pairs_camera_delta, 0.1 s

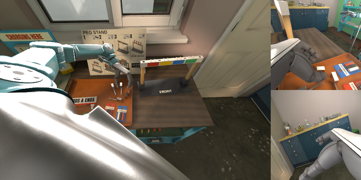R 500 476 281, 45 -49 75, 89 17 -42, 96, tips 15 -12 123, 21 106 124, 4 106 125. L -74 -24 634, -5 97 22, -100 -6 4, 46, tips 15 -16 124, 21 -77 126, 4 -78 125. Base. Head 38 55. Camera 602, 0 -57 -82

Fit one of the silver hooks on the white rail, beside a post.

R: position x=+0 y=+0 z=+0 | L: position x=-18 y=+34 z=-5 rotation rx=+2.6 ry=+8.1 rz=+1.9 grip=+1 thumb thumb_x=+0 thumb_y=+0 thumb_z=+0 index index_x=+0 index_y=+0 index_z=+0 middle middle_x=+0 middle_y=+0 middle_z=+0 | head pan=-0.1 tilt=+0.0
